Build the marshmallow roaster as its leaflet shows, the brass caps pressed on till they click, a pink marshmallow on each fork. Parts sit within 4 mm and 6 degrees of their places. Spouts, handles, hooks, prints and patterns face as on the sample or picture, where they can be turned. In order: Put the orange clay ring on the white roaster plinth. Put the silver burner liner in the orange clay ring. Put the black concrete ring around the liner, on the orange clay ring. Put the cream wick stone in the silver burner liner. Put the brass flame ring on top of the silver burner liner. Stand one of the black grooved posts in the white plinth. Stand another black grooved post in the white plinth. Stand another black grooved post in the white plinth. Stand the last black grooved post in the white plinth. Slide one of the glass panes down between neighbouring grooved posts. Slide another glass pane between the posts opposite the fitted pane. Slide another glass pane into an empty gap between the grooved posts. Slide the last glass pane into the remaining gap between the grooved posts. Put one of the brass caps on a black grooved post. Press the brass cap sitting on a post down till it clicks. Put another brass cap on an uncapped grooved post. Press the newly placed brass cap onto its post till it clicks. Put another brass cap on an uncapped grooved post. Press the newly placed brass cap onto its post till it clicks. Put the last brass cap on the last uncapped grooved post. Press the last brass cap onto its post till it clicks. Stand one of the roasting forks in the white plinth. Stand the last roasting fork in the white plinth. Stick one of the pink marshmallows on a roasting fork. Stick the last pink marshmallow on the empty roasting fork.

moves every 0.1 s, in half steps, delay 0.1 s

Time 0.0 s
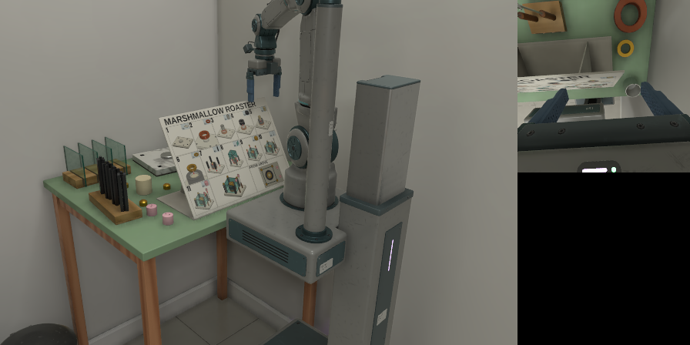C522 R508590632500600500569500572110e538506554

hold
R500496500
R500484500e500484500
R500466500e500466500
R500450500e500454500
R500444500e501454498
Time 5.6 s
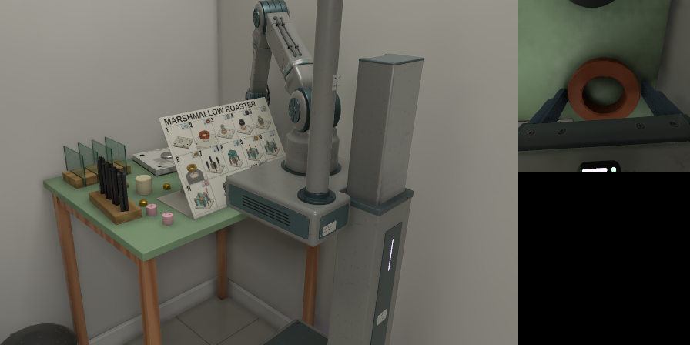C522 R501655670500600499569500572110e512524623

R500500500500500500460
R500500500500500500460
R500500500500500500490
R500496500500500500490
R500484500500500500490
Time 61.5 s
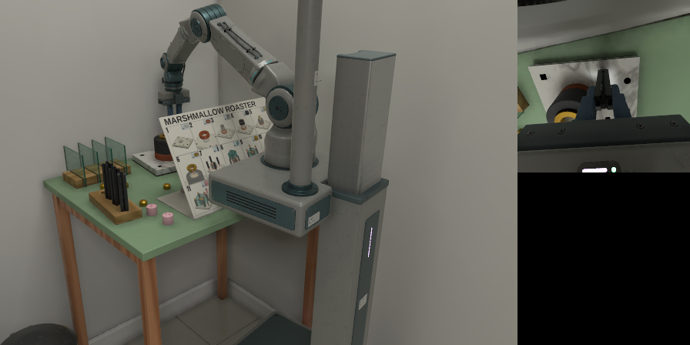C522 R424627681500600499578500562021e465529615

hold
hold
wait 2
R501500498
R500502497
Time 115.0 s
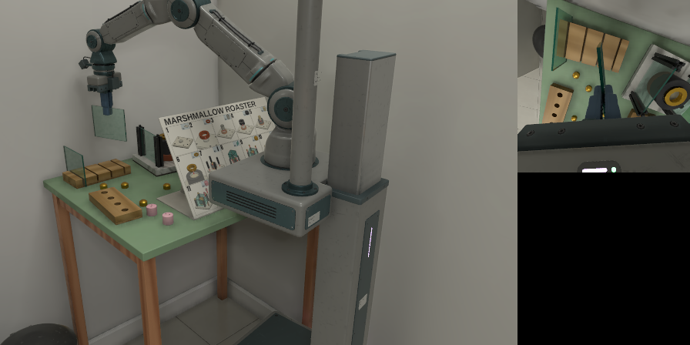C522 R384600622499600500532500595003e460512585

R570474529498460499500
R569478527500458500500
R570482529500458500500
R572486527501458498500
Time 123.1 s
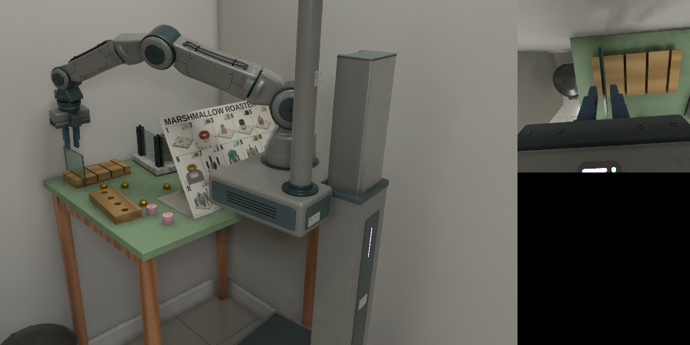C522 R354628606490599510570500572018e437543571

R500530500
R500518500
R500508500
hold
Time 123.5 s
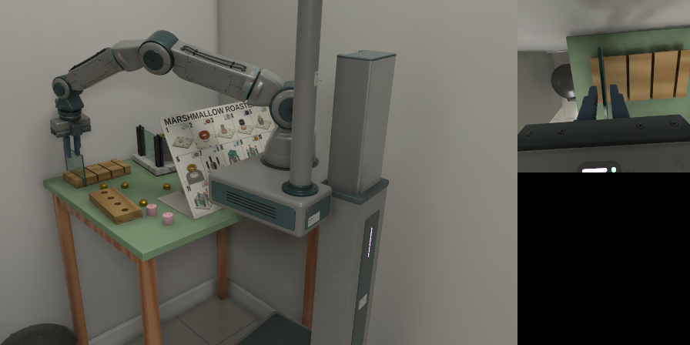C522 R353634606490599510570500572018e437545571

hold
R500500500500500500482
hold
hold
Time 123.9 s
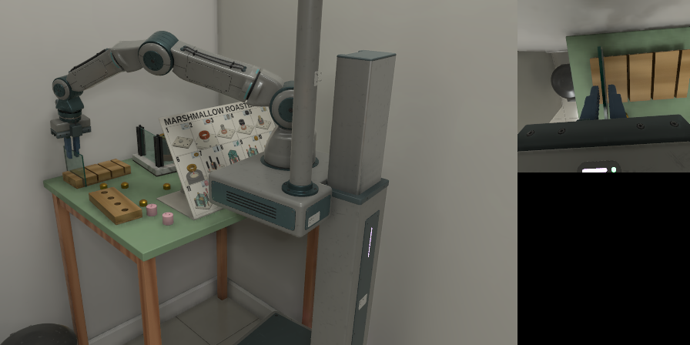C522 R353634606490599510570500572003e436546571

hold
R502496501
R502486501
R500470500
R500452500
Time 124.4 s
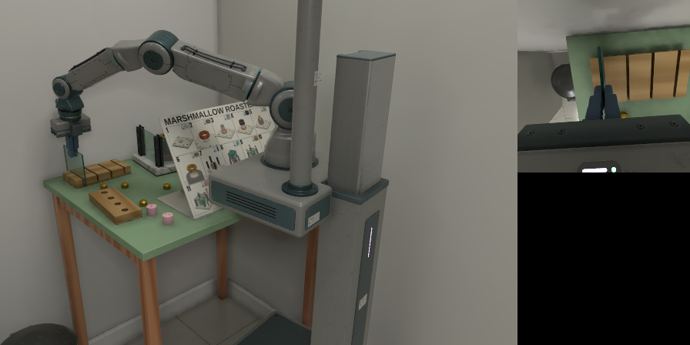C522 R354632606490599510570500572003e437544571

R505434504500496500500
R514420515500490500500
R526414531500480500500
R541414548500470500500
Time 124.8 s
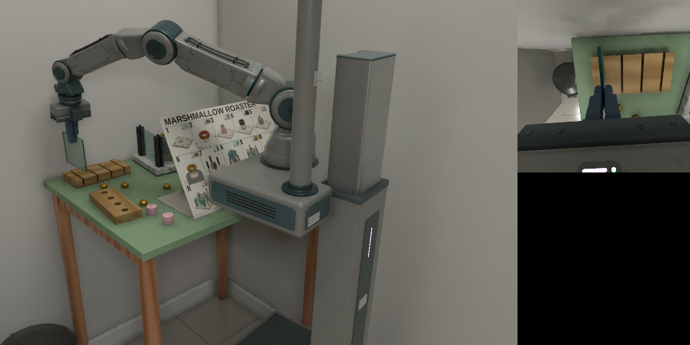C522 R355619607490599509566500575003e439538572

R551424560500462500500
R556436564500460500500
R557450565500460500500
R557458565501458498500
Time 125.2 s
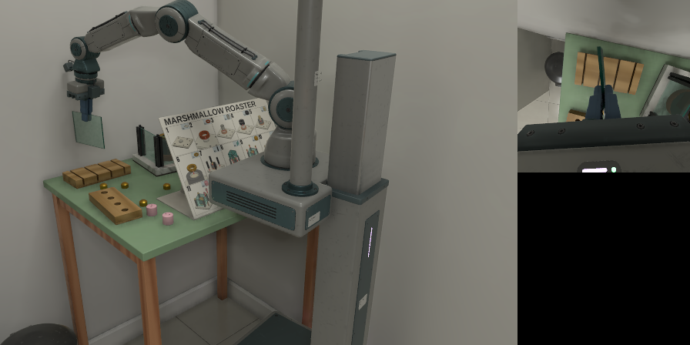C522 R366604620487599506542500591003e450522580

R556464564498458499500
R556470564498458499500e536472538
R557474565500458500500
R557478562500458500500
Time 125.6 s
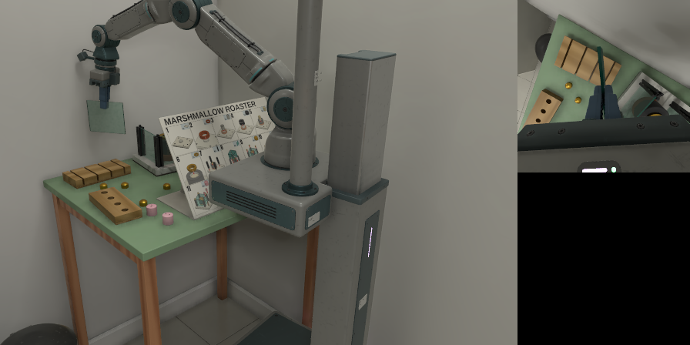C522 R378598633486599502514500599003e458516588

R557480565501460498500
R557482565501460498500
R556486564500458500500
R557488562500458500500
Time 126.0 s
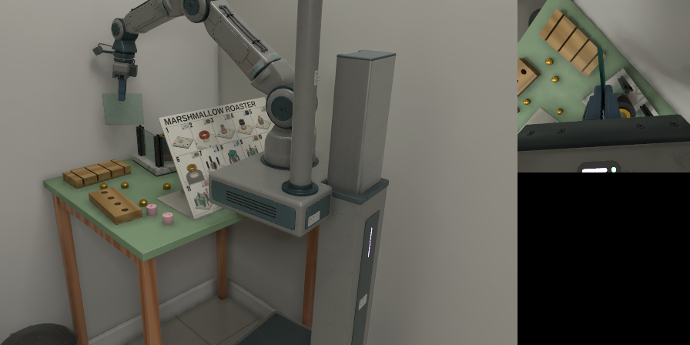C522 R387595644487599499489500599003e463514595

R557490565500458500500
R557492565500458500500
R557496565500458500500
R557500565500460500500
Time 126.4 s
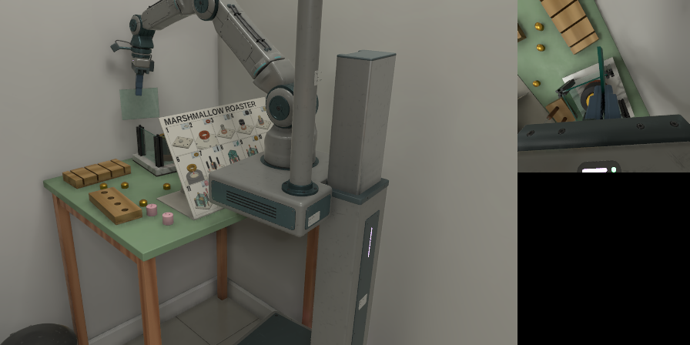C522 R400593659488599494457500590003e471514606

R551510557500462500500
R543524548500470500500
R528534532500480500500
R513532516500490500500
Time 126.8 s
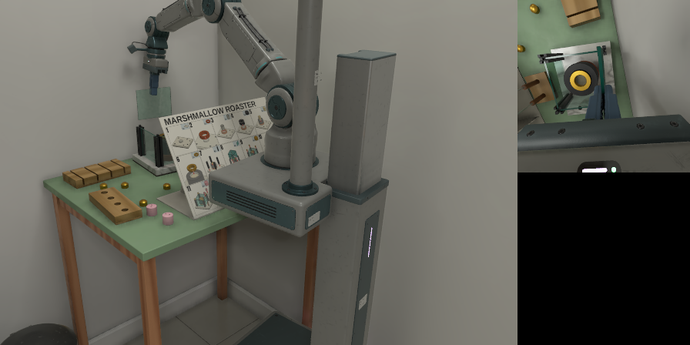C522 R409597669489599492439500579003e475517613

R503524503
hold
hold
hold
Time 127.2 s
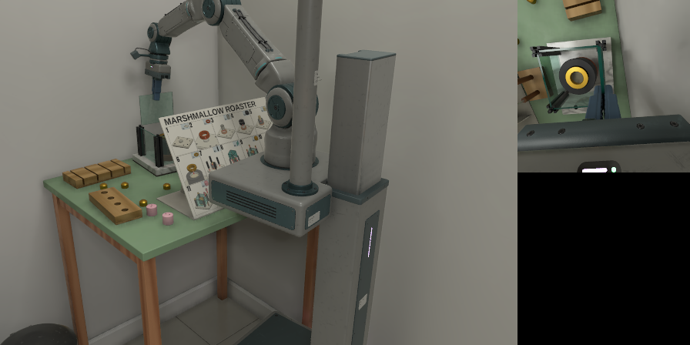C522 R409600669489599492438500578003e475518614

hold
R500500500
R500504497
R500508497
R500510497
R498510499
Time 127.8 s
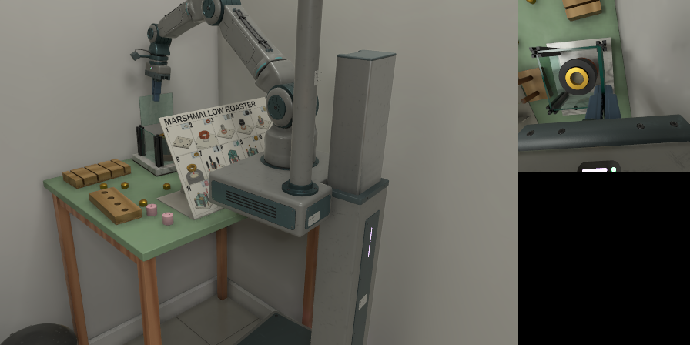C522 R409602669489599492438500578003e475518614

R500512500
R500512500
hold
hold
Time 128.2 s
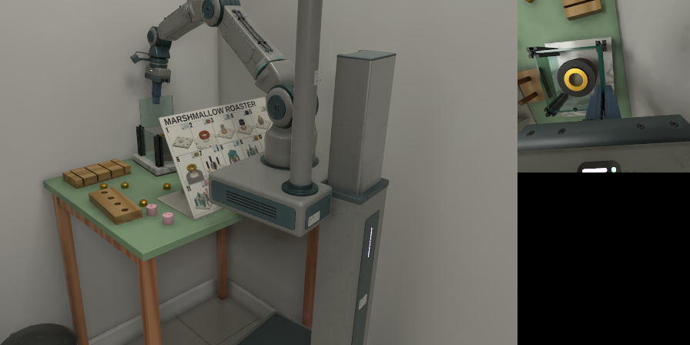C522 R409604669489599492438500578003e474519615

hold
R500514500
R500532500
R501556498
R500566500
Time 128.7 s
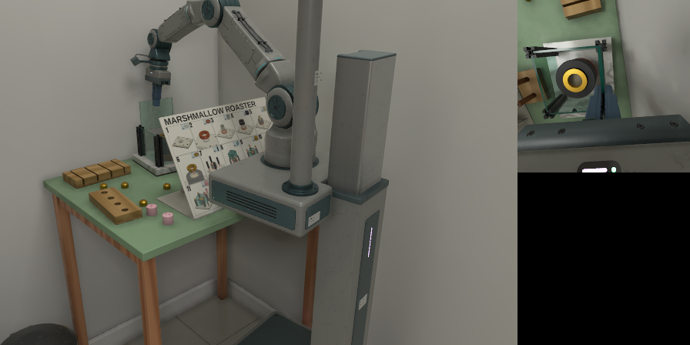C522 R409607669489599492438500578003e474520615

R500572500
R502570501
R502560501
R502546501
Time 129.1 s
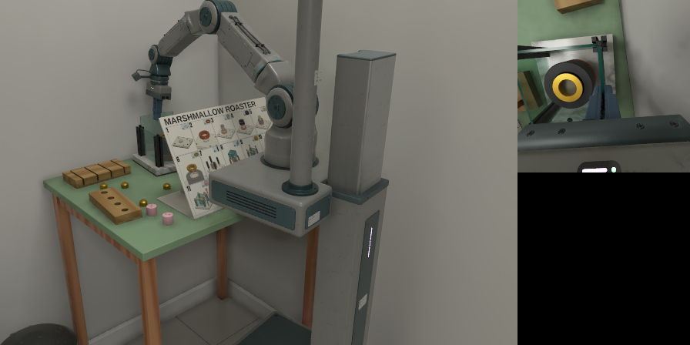C522 R409621669489599491438500578003e472525618

R500532500
R501520498
R501510498
R500506500500500500512
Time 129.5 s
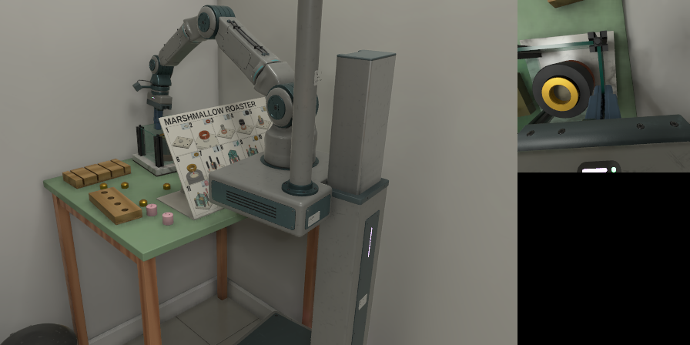C522 R409628669489599491438500578003e470528620

hold
hold
hold
hold
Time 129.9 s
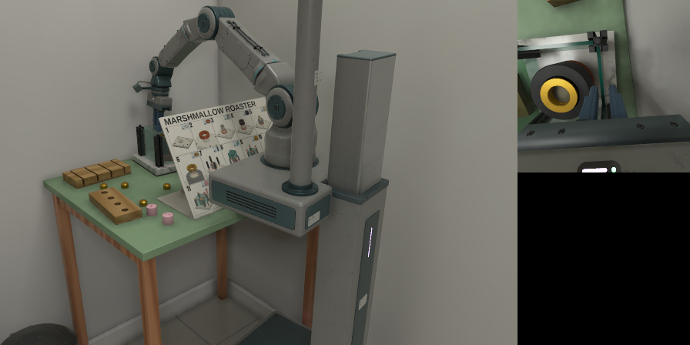C522 R409629669489599491438500578015e470529620

hold
R500484500
R500468497e500484487
R498448487500504500500
R496440470500510500506
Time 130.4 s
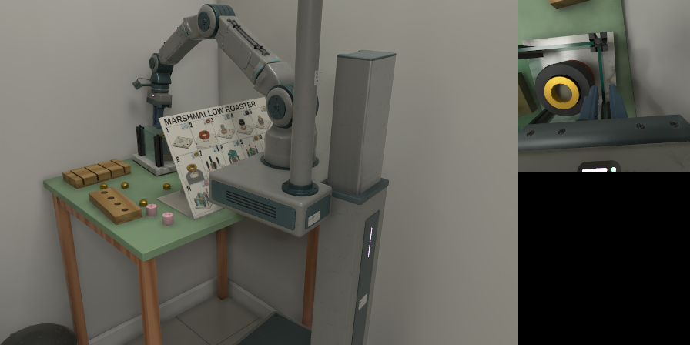C522 R409625669489599492438500579015e470528619

R490446441501522498500
R485464416504532495507
R479482398502536494500
R479494395502538494506
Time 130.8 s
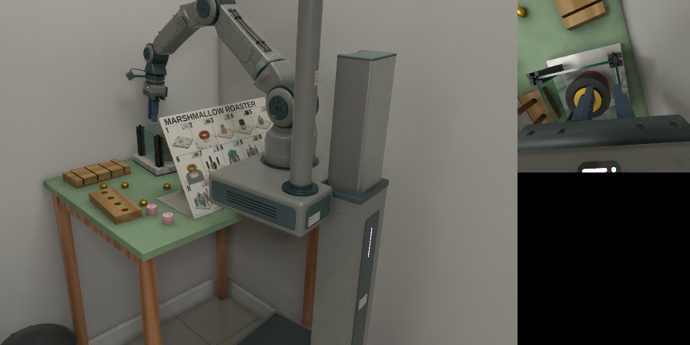C522 R407616656490599495452499588028e471517610

R481504397501538493500
R481510396501538493504
R479516395500538494500
R481522397501538496500
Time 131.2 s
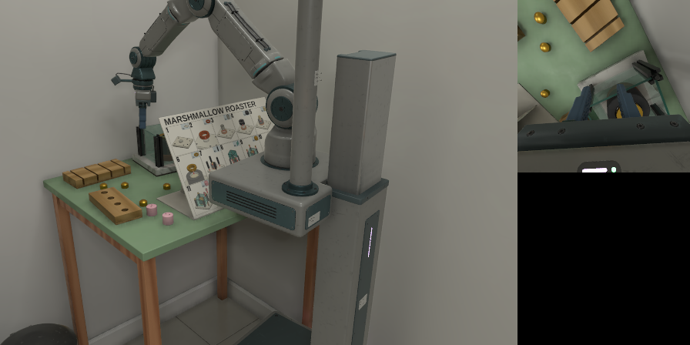C522 R403617635493600498476500597038e467511595

R482530398500536494500
R482538398500536494500
R483548403500536494500e463516436
R484558408500534494500
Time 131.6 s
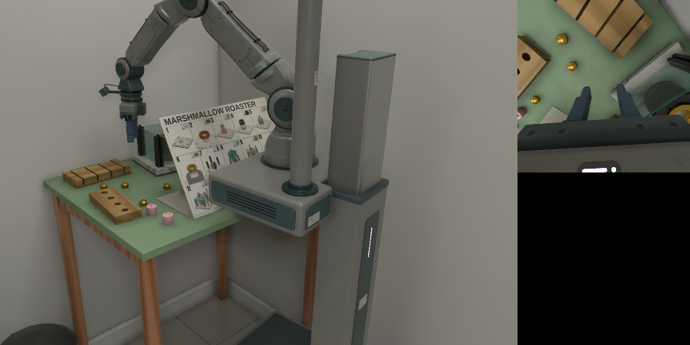C522 R400624614496600500502500600038e462510583

R484570418500530494500
R486580430498524496500
R492578454500516497500
R497568473500510500500
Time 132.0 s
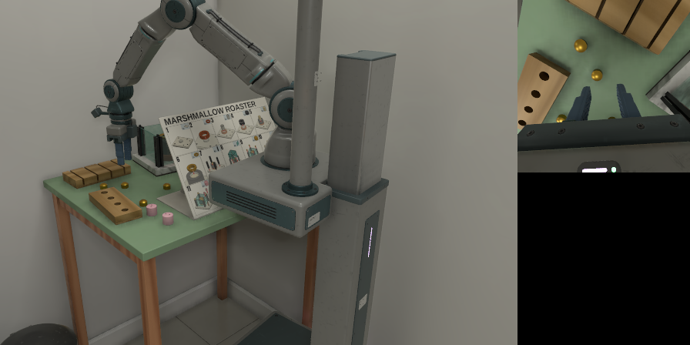C522 R397638599500600500521500598038e453516572

R499550489
R501536496
hold
R500506500
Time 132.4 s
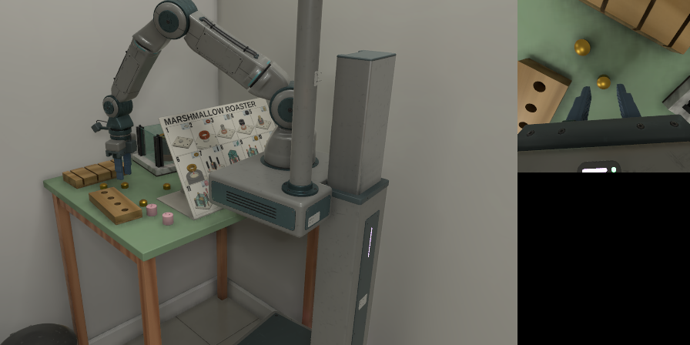C522 R397648597500600500524500597038e448522571

hold
hold
R497512500498500499500
R496526502
R497536500
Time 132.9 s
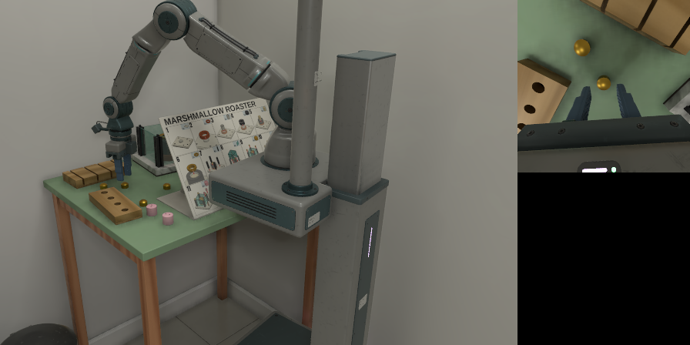C522 R396648597500600500524500597038e448523572

R500532500
R500522500
R502516501
hold
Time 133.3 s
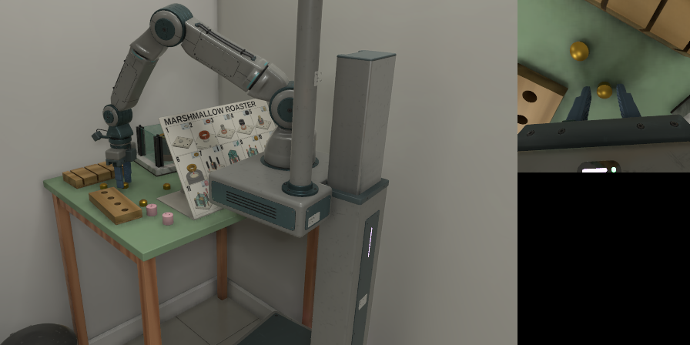C522 R396655597500600499524501597038e445528573

hold
hold
R500500500500500500462
hold
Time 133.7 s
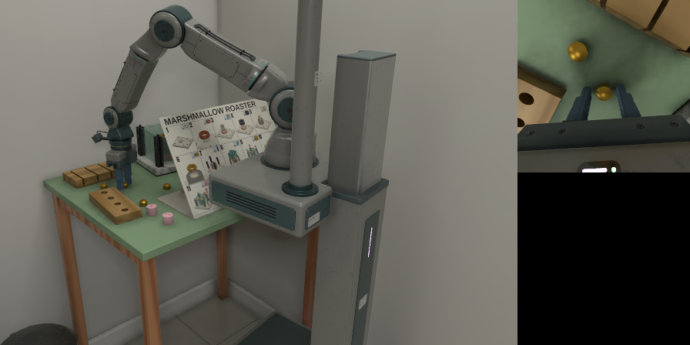C522 R396656597500600499524501597033e445528573

hold
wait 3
R500484500
R502464501
R503438505
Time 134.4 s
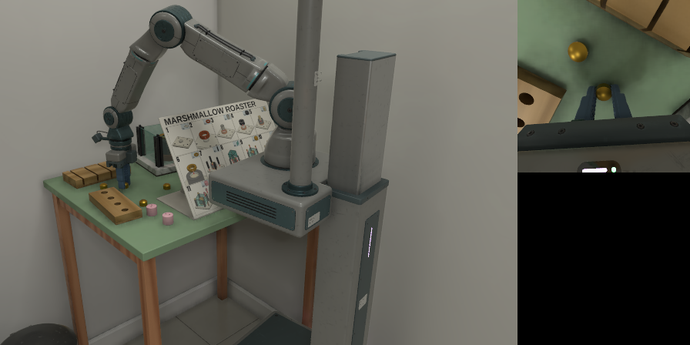C522 R396655597500600499524501597022e445528573

R508422509
R513406522
R521398531
R529398546e551440502
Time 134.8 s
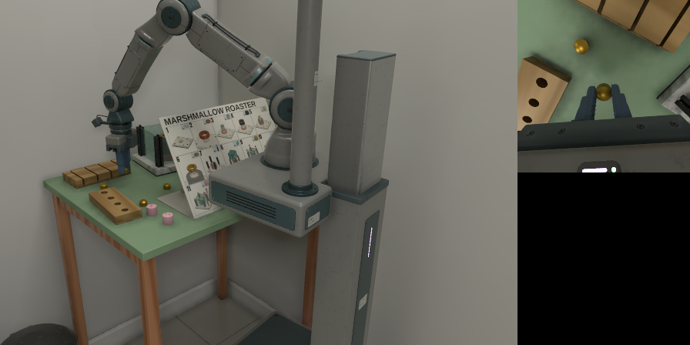C522 R398638599500600499524501597022e454515573

R537406555
R545418568501500498500
R550432577
R558448586
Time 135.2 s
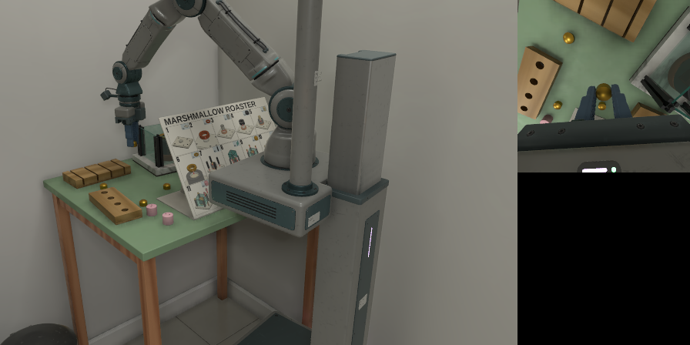C522 R405620611500600500524500597022e464505576

R558466589
R551490578
R540510561
R522522532
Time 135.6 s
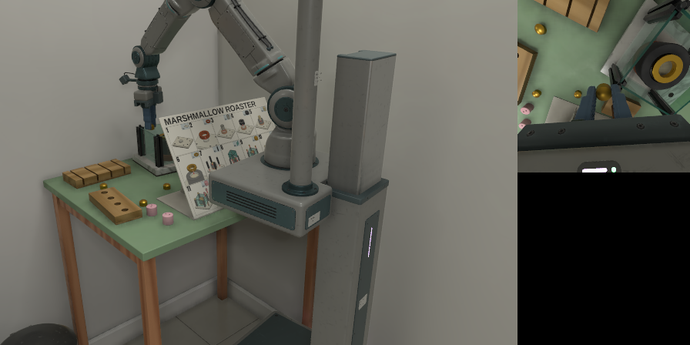C522 R416615627500600500524500597022e469503583

R508524512
R500518500
hold
R500500500
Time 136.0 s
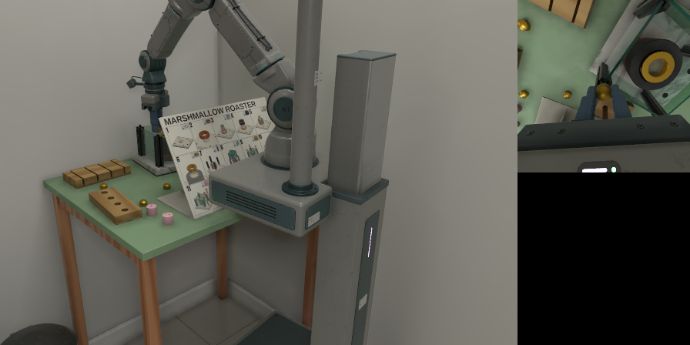C522 R418619630500600500524500597022e468505585

hold
hold
R500502500
R500506500
R500510500
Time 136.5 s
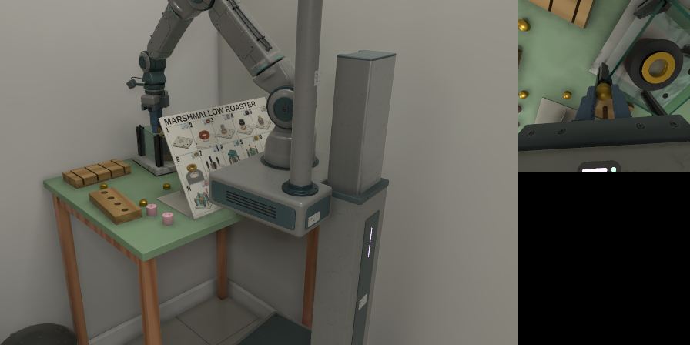C522 R418619630500600500524500597022e468505585

R500512500
R500512500
R500512500
R500510500
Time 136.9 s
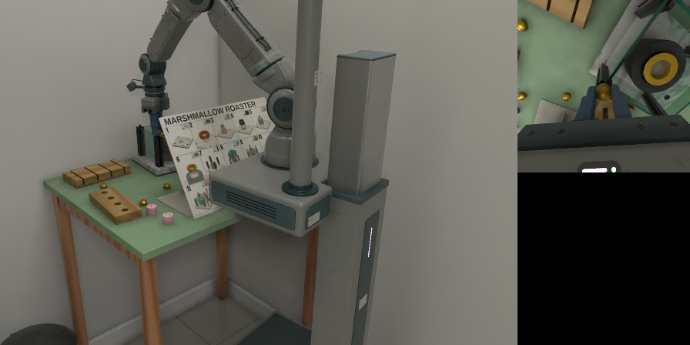C522 R418621630500600500524500597022e467506586

R500510500
R500514500
R500518500
R500522500
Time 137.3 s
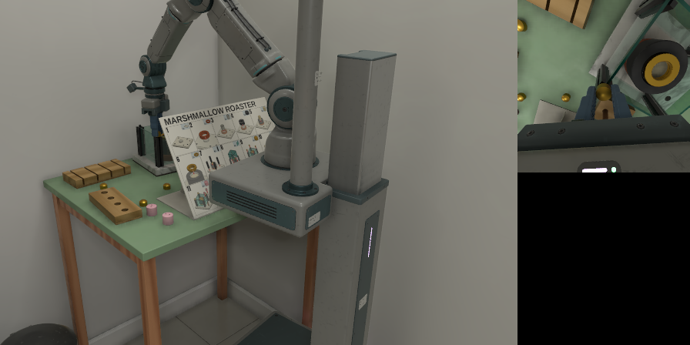C522 R418622630500600500524500597022e467506586

R499500502
R500500500
hold
hold
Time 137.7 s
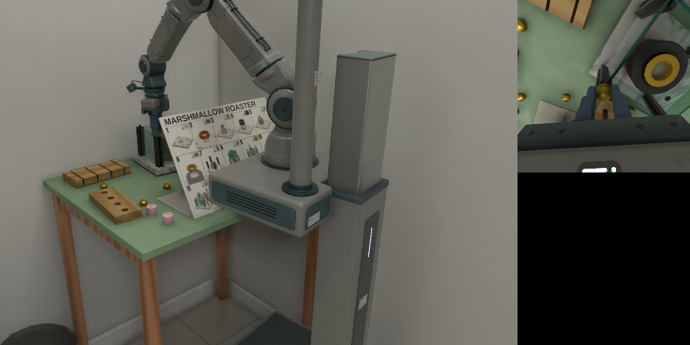C522 R418622630500600500524500597022e467506586

hold
hold
R500502500500500500512
hold
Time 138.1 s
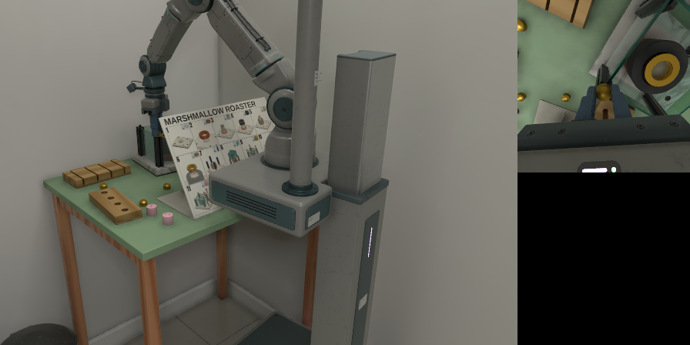C522 R418622630500600500524500597025e467506586

hold
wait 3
R500498500
R502494501
R502490501
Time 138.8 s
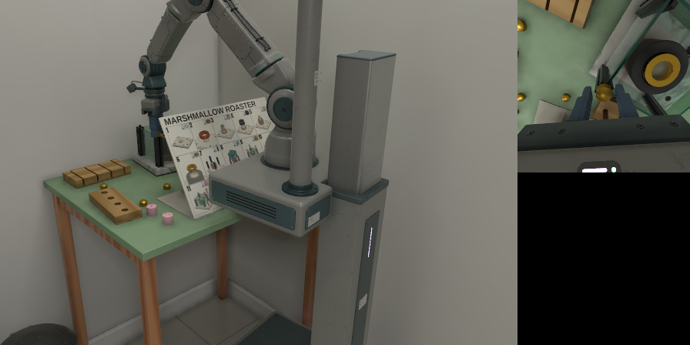C522 R418622630500600500524500597034e467506586

R502488501
R501488498
R501488498
R501486498
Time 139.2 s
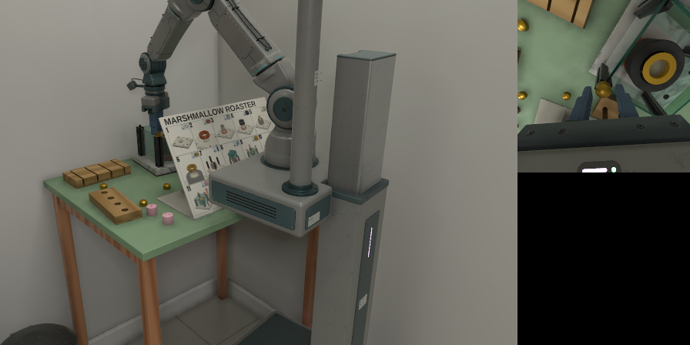C522 R418619630500600500524500597034e468505585

R500486500
hold
hold
R500500500500500500466
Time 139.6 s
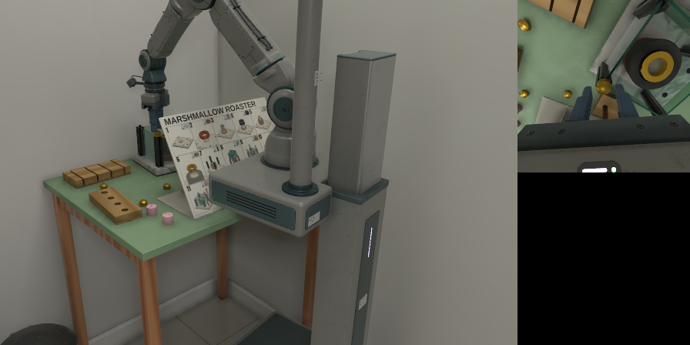C522 R418618630500600500524500597034e469504585

hold
hold
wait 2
R500504500
R500508500
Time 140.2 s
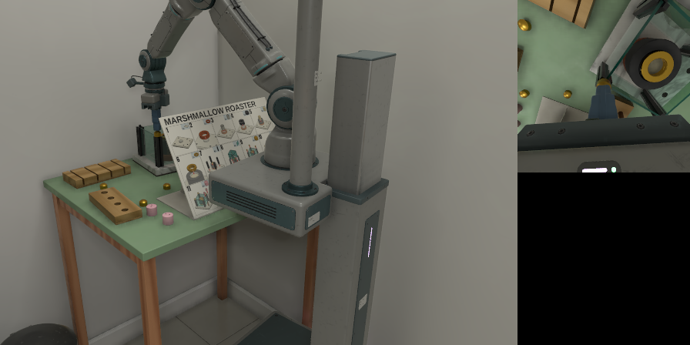C522 R418618630500600500524500597000e469504585

R500512500
R500512500
R500516500
R500520500
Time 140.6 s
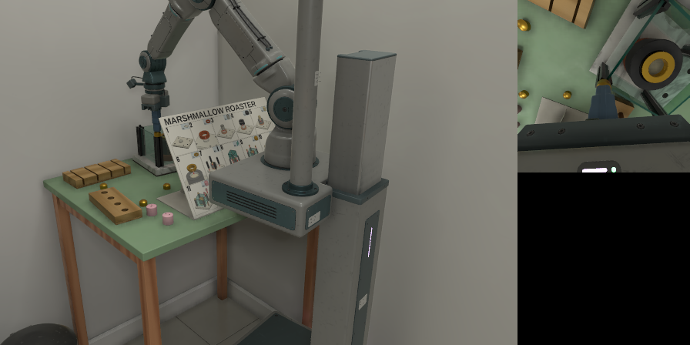C522 R418618630500600500524500597000e468505585

R500526500
R500530500
R500536500
R500540500
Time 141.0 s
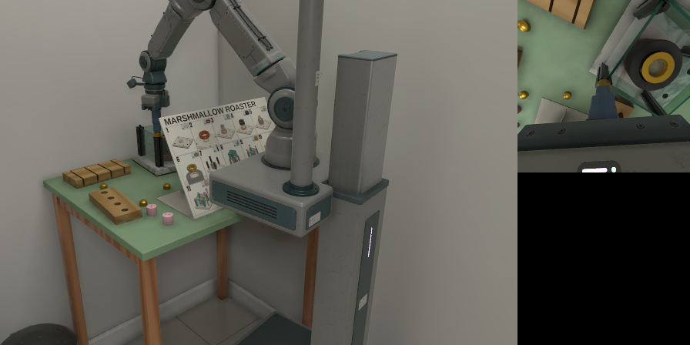C522 R418618630500600500524500597000e468505585

R502544501
R499502502
hold
hold
